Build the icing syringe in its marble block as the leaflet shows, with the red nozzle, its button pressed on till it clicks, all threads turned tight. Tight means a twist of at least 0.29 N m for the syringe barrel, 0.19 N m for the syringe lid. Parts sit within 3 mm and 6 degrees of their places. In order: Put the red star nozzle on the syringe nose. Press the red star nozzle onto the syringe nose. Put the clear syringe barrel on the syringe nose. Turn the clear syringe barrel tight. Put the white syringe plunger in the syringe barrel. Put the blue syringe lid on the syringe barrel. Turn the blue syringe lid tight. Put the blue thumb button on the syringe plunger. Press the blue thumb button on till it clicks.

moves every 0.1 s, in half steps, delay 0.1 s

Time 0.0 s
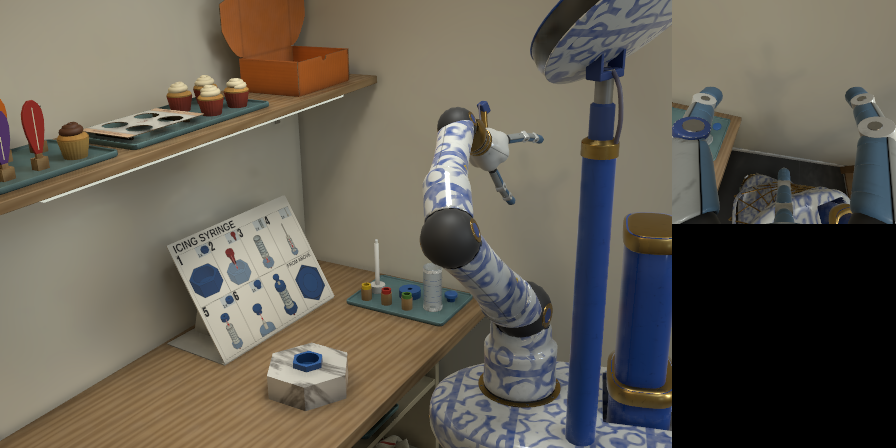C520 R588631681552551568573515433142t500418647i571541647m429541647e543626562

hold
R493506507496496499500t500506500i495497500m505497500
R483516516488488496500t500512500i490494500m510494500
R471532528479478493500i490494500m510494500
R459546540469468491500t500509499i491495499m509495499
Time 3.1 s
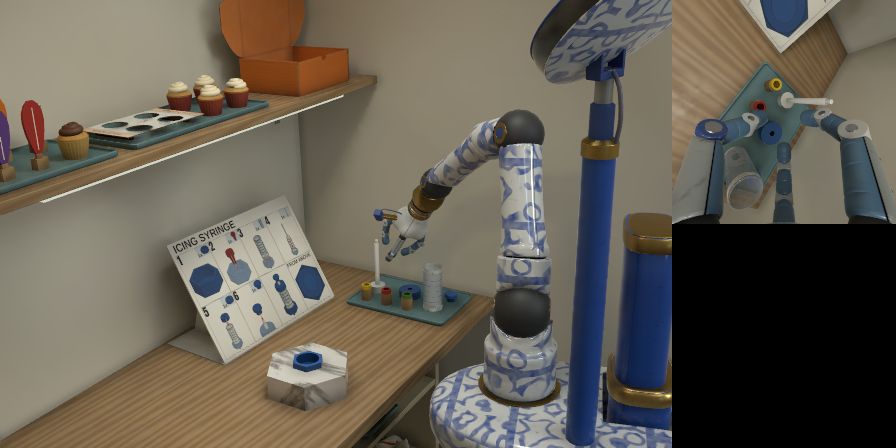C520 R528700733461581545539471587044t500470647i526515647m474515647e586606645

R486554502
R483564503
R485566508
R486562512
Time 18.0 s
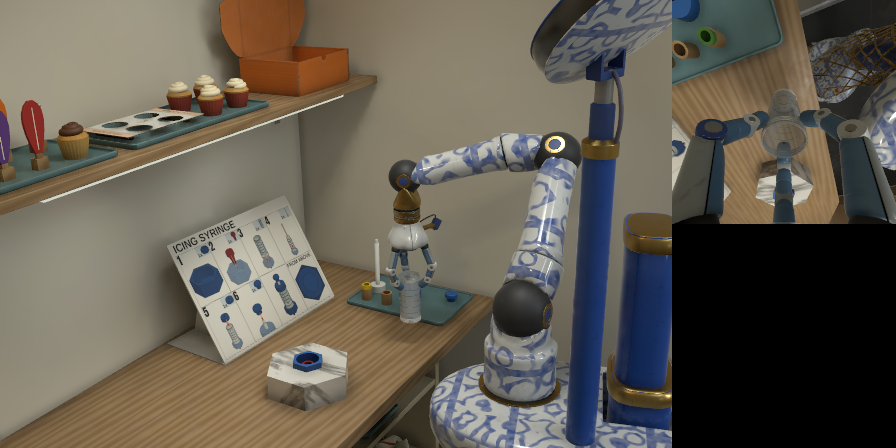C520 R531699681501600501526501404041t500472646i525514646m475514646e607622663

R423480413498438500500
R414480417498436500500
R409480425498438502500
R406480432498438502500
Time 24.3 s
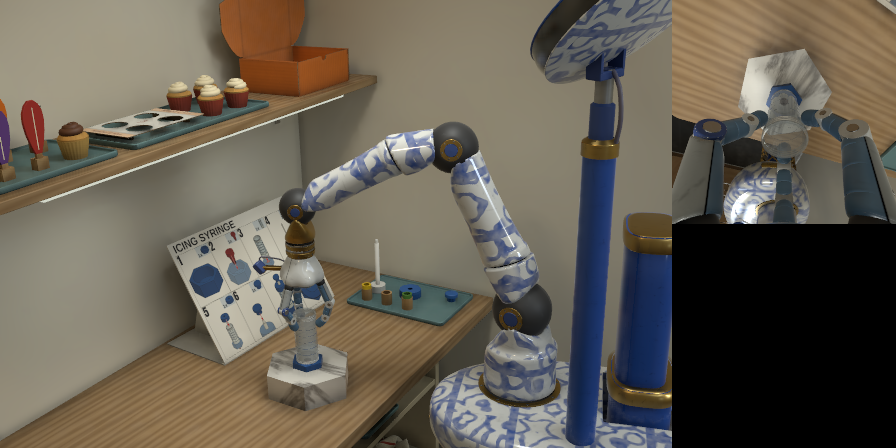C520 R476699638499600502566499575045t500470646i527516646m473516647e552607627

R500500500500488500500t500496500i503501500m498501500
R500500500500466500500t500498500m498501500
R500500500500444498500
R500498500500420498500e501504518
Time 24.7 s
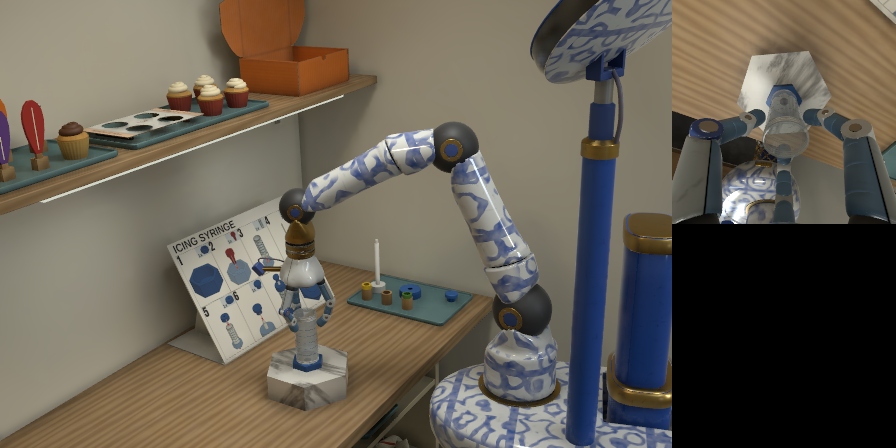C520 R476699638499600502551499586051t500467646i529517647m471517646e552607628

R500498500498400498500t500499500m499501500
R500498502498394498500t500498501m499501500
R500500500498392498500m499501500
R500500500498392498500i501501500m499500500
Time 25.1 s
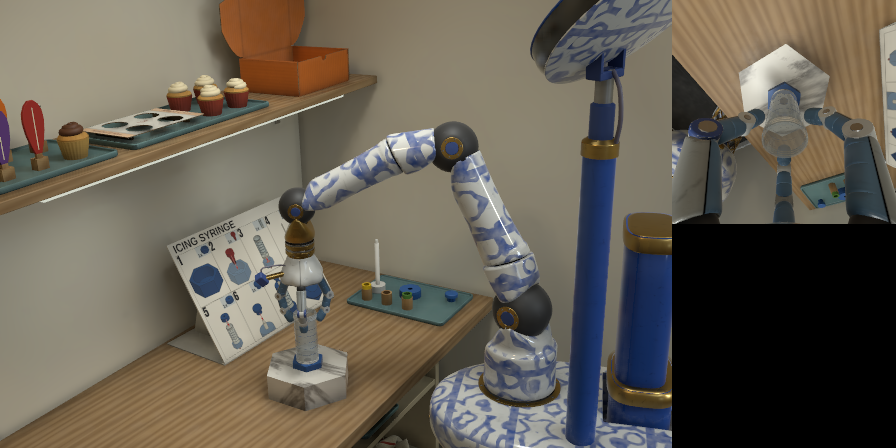C520 R476699638499600501481499598053t500466646i530517647m470518646e553608632

R500500500500392498500t500499500m499500500e504508525
R500498500500390498500
R500500500498392498500
R500500500498392498500
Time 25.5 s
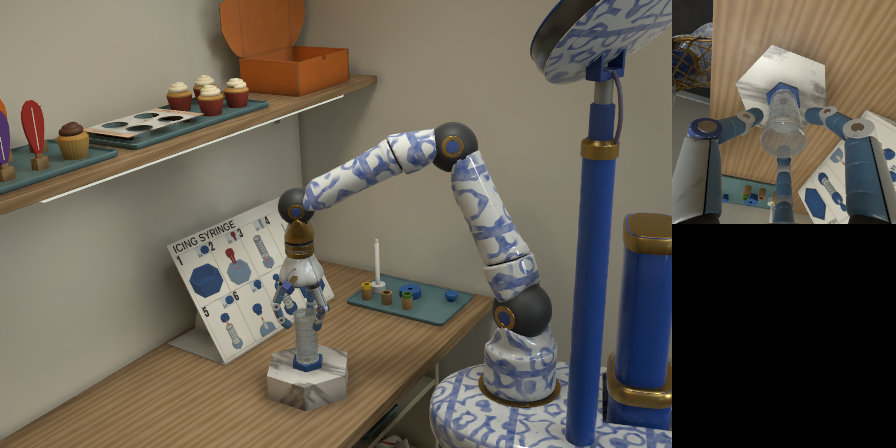C520 R476699638500600501416499554055t500465646i531518647m470518646e553609637

R500500500498390498500e503510533
R500500500498392500500
R500500502498392500500
R500500500498392498500
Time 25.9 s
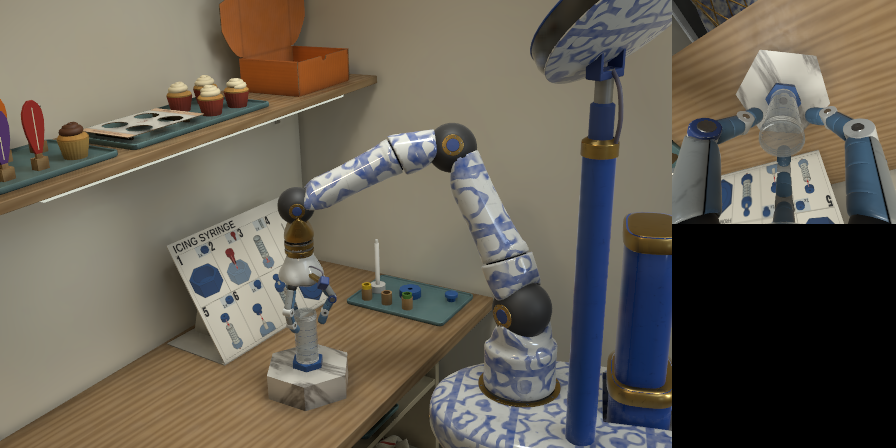C520 R476699638500600500403500476055t500465646i531518647m469518646e554611644

R500500500500392498500e500520536
R500500500500392500500
R502500500498392500500
R500500498498392498500
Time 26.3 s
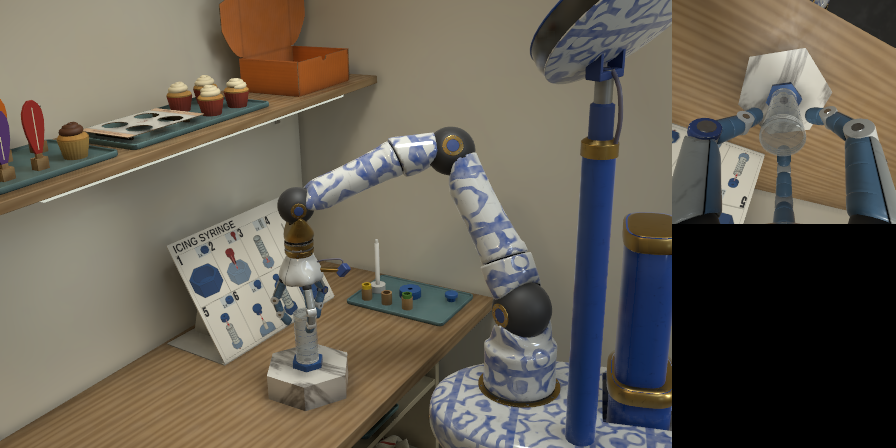C520 R476699639500600500452500412055t500465646i531518647m469518646e554616652

R500502500500394498500e496528540
R500502500500392500500
R500500500500392500500
R500500500500392498500e494536538
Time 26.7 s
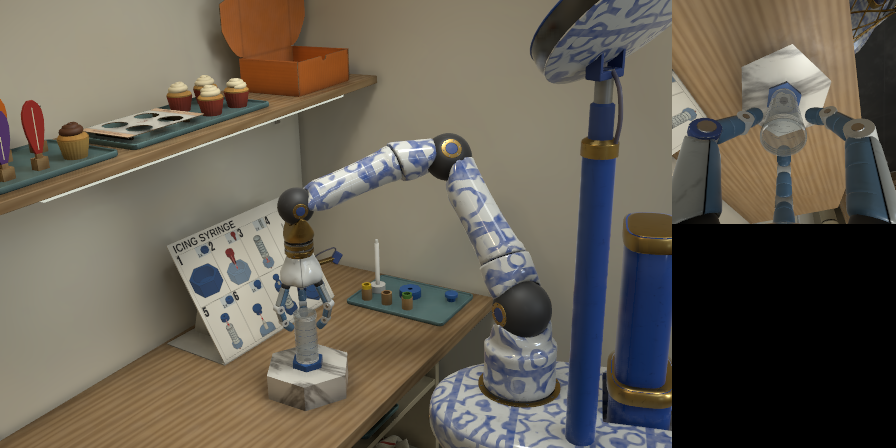C520 R476699639500600500530500404055t500465646i531518647m469518646e553622660

R500500500500392498500
R500500500498392498500
R500500498498394498500
R500500500498410500500
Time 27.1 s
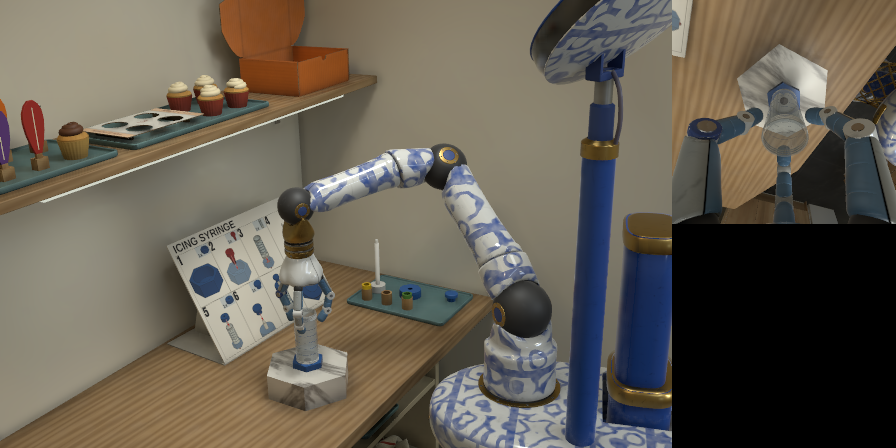C520 R476699638500600500589500455055t500465646i531518647m469518646e551630667

R500500500500430500500
R500500500500462500500e496516514
R500500498500488500500
hold
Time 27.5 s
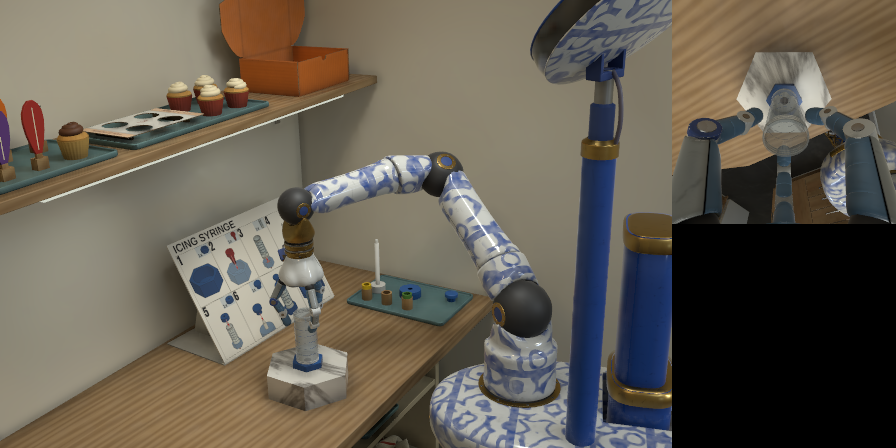C520 R476699638500600500600500496055t500465646i531518647m469518646e551633670

R500500500
Rt500502500i498498500m502499500
Rt500505500i496497500m504498500
hold
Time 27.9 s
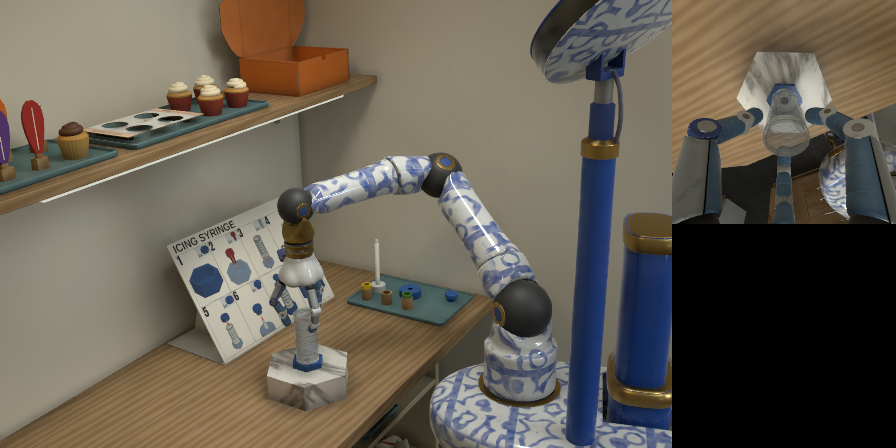C520 R476699638500600500600500496053t500465646i530518647m470517646e551633670

R500500500500502500500t500505500i496498500m504498500
R500500500500506500500t500505500i496498500m504498500
R500500500500528500500t500505500i500501500m504498500
R500500500500556500500t500504499i494497498m505497498
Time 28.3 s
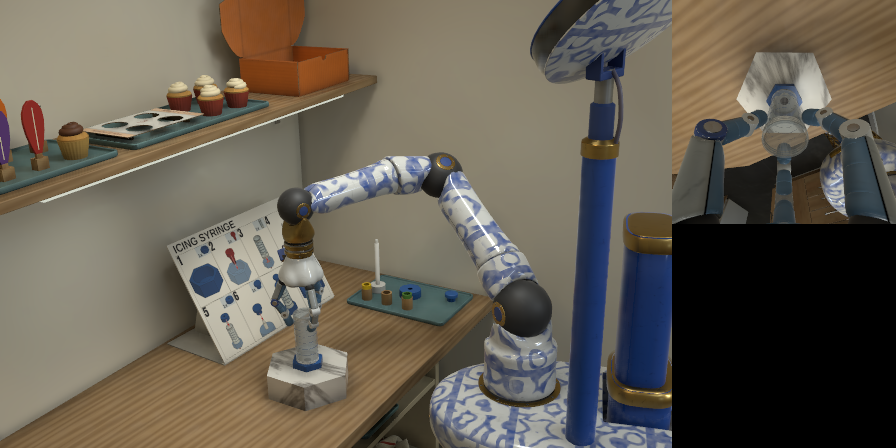C520 R476699638500600500600500492045t500471647i528516647m474516647e551632669

R500500500502582500500t500512495i482490492m515490493
R502502498502600502500t500520491i471484485m525483486e508470473
R502500498500608502500t500523489i469483483m527482484
R500500500500610502500i470484484m526483485
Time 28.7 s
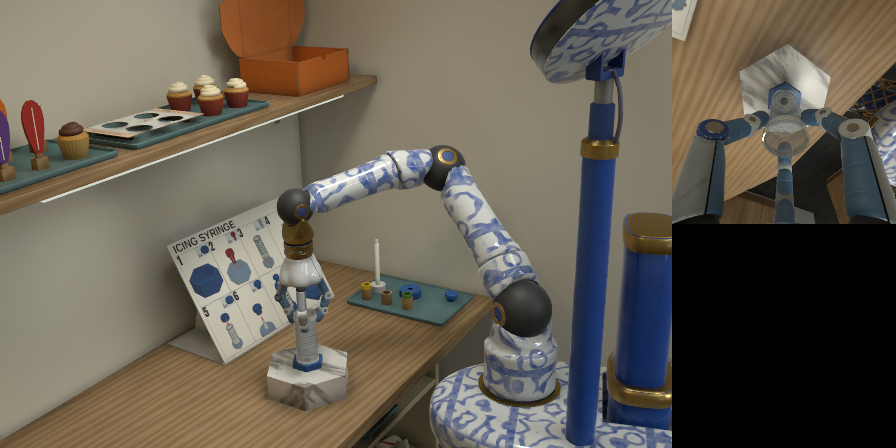C520 R476699638500600500575500434041t500472646i526514646m476514646e553626663

R500500500500610500500
R500500500500610500500
R500500500502610500500e501472466
R500502500502608500500
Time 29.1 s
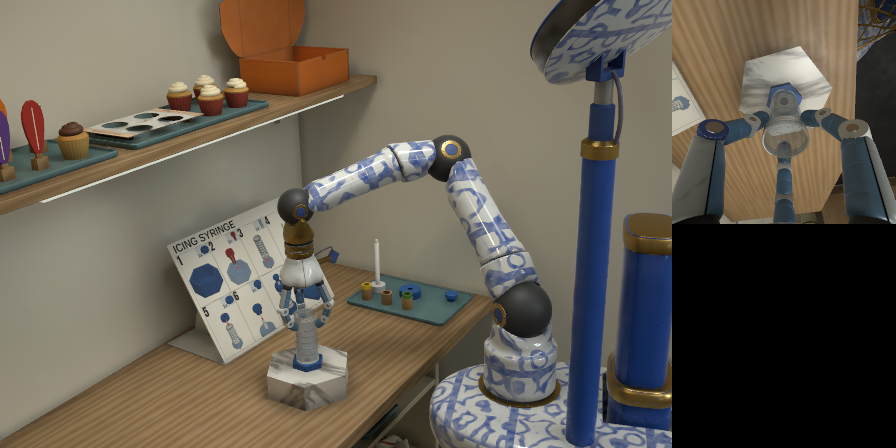C520 R476699639500600500502500400041t500473646i526515646m476514646e553618655

R500502500500608502500
R500500500500610502500
R500500498502610500500
R500500498502612500500e497484467
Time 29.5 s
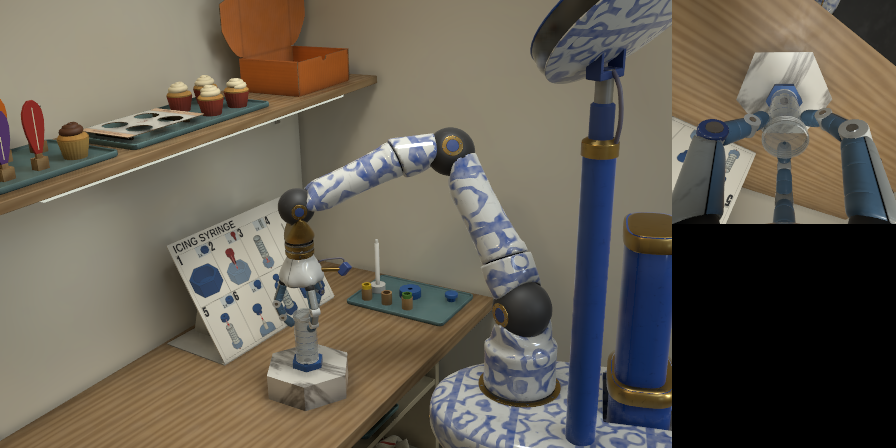C520 R476699639500600500429500429041t500473646i526515646m476514646e553613646

R500500500500612502500
R500500500500610502500
R500500500502608500500
R500500500502608500500
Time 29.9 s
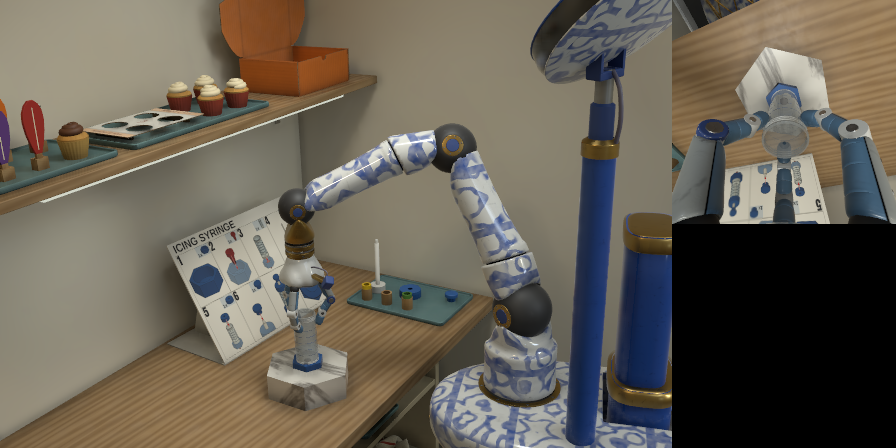C520 R476700638500600500400500504041t500473646i526515646m476514646e553610640

R500500500500610502500
R500500500500610502500e499494482
R500500500502608500500
R498500500502608500500
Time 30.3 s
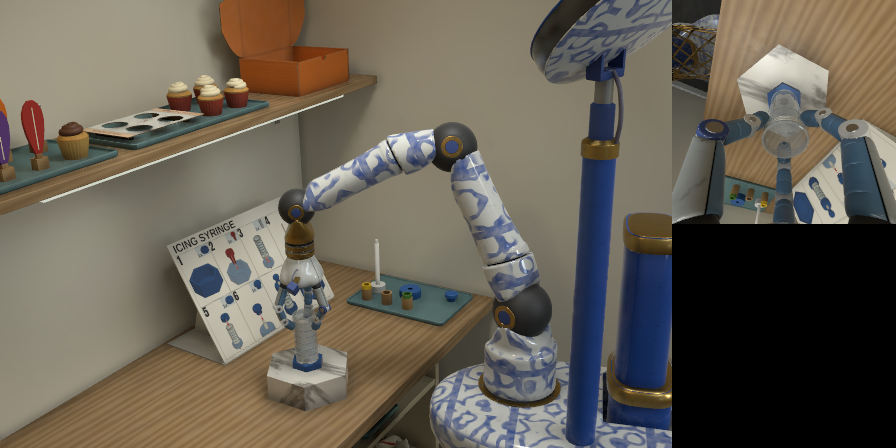C520 R476700638500600500435500576041t500473646i526515646m476514646e552608635

R500500500500608500500
R500500500500610502500
R500500500502610502500
R500500500502606500500
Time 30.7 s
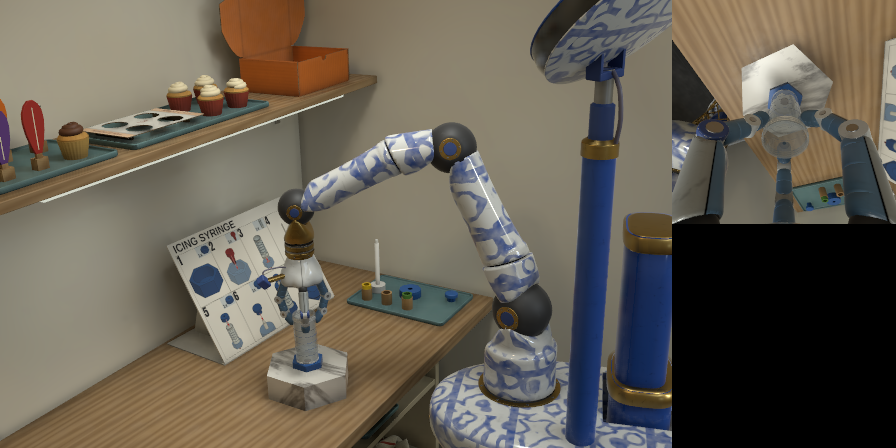C520 R476700638500600500511500599041t500473646i526515646m476514646e552607630

R500498500500592500500e497498493
R500498500500572500500
R500500500500540500500
hold
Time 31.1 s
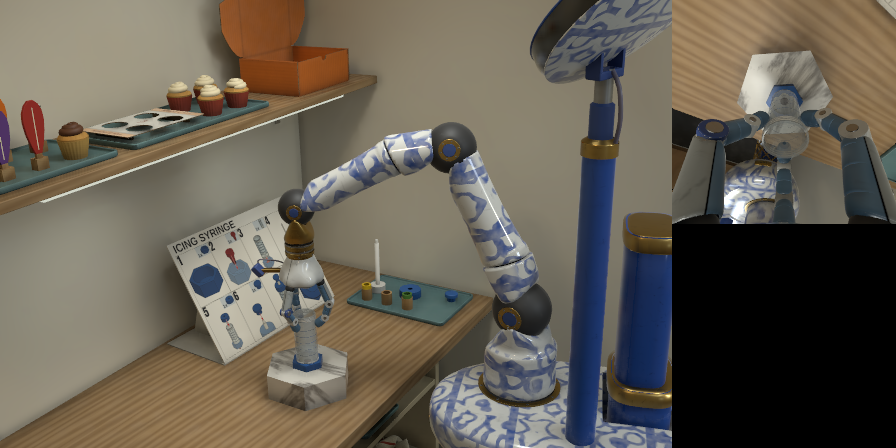C520 R476700638500600500566500575041t500473646i526515646m476514646e551607628

hold
Rt500517493i478486490m521488490
Rt500506498i492495498m507496498
R502498500500498500500t500499500i501500500m499500500
Rt500499500i501501500m499500500
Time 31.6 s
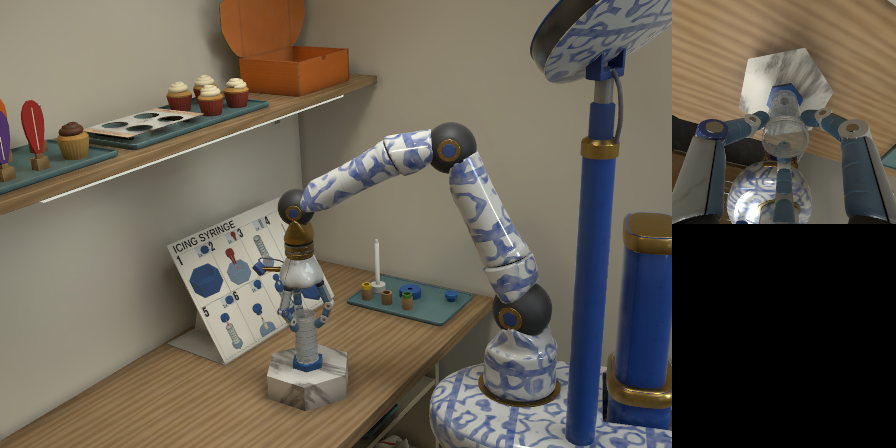C520 R476700638500600500568500574042t500472646i526515646m475515646e551607628

R500500500500494500500t500499500i501501500m499501500
R500500500500486500500t500498500i501501500m499501500
R500498500500468500500t500496500i503502500m497502500
R500498500500444500500
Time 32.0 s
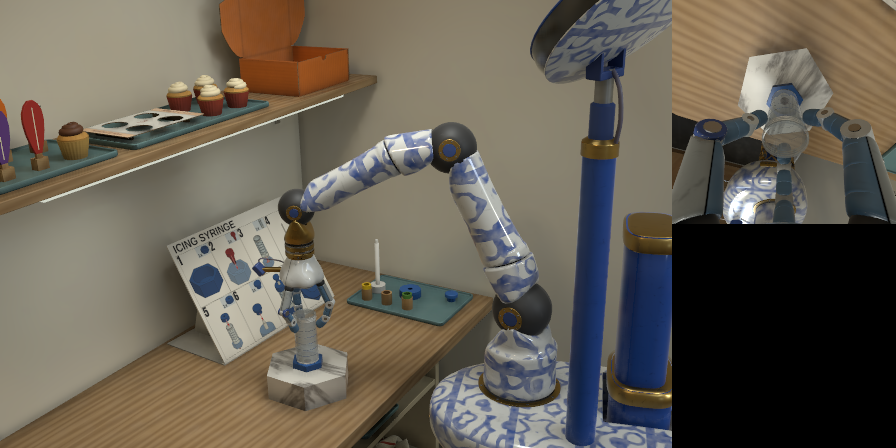C520 R476700638500600500561500579047t500469646i528517646m473516646e551607629

R500500500500418500500t500498500
R500500500498400500500t500498500i501500500
R500500500498394498500m499500500e502506523
R500500500500392498500m499500500
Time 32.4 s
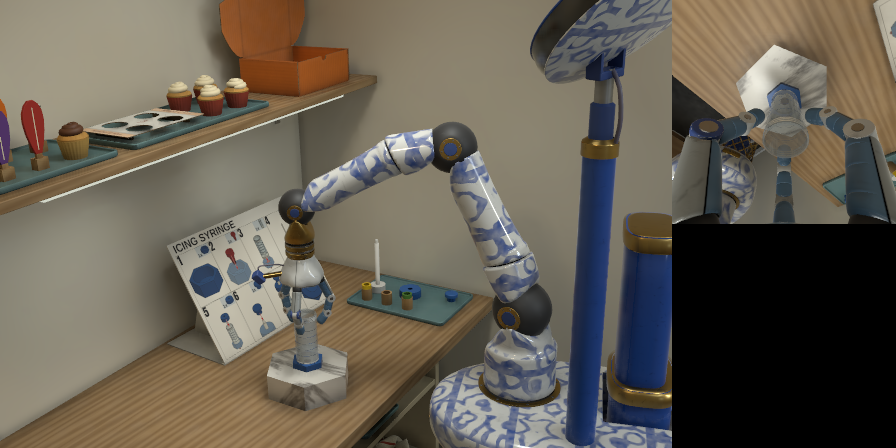C520 R476700638500600500502500600053t500466646i531518646m471517646e552608632

R500498502500392500500t500499500
R500498500498392500500m499501500
R500500500498392500500e504508527
R500500500498390500500
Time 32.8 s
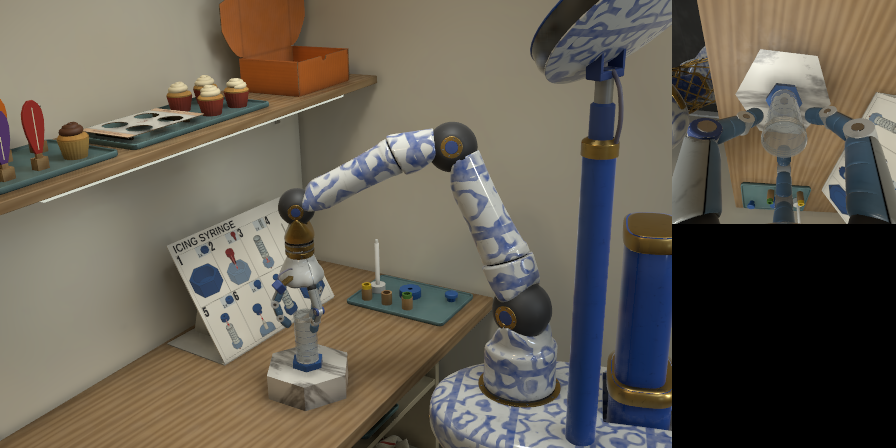C520 R476699638500600500429500570054t500465646i531518646m470518646e553609636

R500500500500392498500
R500500500500394498500
R500500500498392500500e503512531
R500500500498392500500
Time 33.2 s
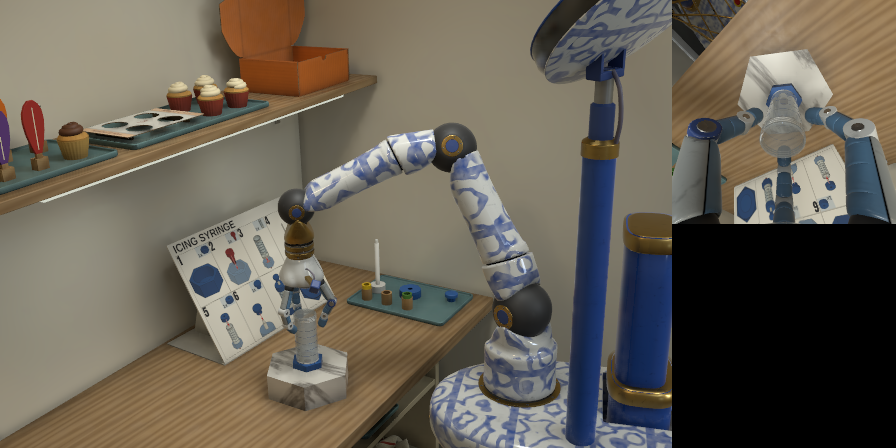C520 R476699638500600500400500497055t500465646i531518646m470518646e553611642

R500500500500390498500
R500500498500392498500e500518536
R500500500498394500500
R500500502498390500500
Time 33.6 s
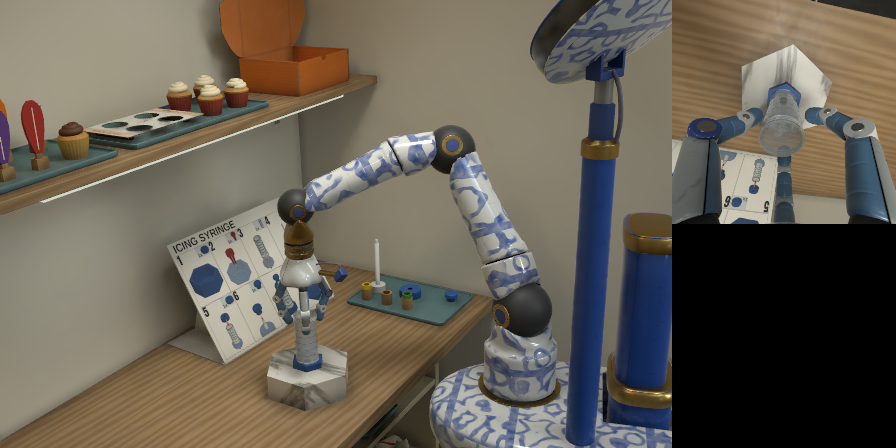C520 R476699638500600500433500425055t500465646i531518646m470518646e554615649

R500500500500392500500
R500500500500392498500e498528540
R500500500500392498500
R500502500498392498500
